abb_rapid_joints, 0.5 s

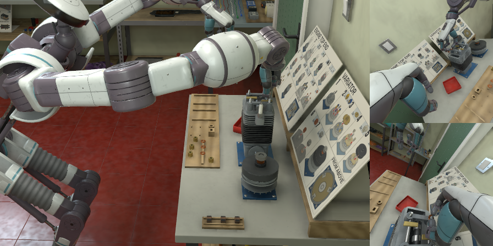R joints -33 144 75 74 130 -60 -39, 885 -113 219, 1 3 -100, 36 93 3, 3, tips 24 40 133, 27 73 135, 9 55 84. L joints 147 54 -85 113 85 -76 42, 720 157 285, 0 0 -100, -94 34 0, 11, tips 21 -36 153, 23 -80 155, 9 -54 93. Torso joints 274. Base. Camera 686 -1513 896, -5 87 -49, 100 5 -1
T_ROB_R: MoveAbsJ [-32.9,143.8,75.1,74.0,129.7,-60.3,-38.7], vmax, fine, tool0;
T_ROB_R: g_MoveTo 3.3;
T_ROB_R: Set_thumb [24.3,40.3,133.4];
T_ROB_R: Set_index [26.8,72.9,135.2];
T_ROB_R: Set_middle [8.5,55.2,83.8];
T_ROB_L: MoveAbsJ [147.1,53.9,-85.5,113.0,85.4,-76.3,42.2], vmax, fine, tool0;
T_ROB_L: g_MoveTo 10.6;
T_ROB_L: Set_thumb [21.2,-36.0,153.0];
T_ROB_L: Set_index [23.1,-79.9,154.7];
T_ROB_L: Set_middle [8.9,-54.2,92.5];
Set_torso [274.4];
Set_base [0.0,0.0,0.0];

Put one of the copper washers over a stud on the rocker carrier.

T_ROB_R: g_MoveTo 5.8;
T_ROB_R: Set_thumb [24.3,38.2,133.5];
T_ROB_R: Set_index [26.8,75.0,135.4];
T_ROB_R: Set_middle [8.5,55.1,83.0];
T_ROB_L: g_MoveTo 10.5;
T_ROB_L: Set_thumb [20.9,-35.8,153.2];
T_ROB_L: Set_index [22.8,-80.3,154.8];
T_ROB_L: Set_middle [8.9,-54.1,92.6];
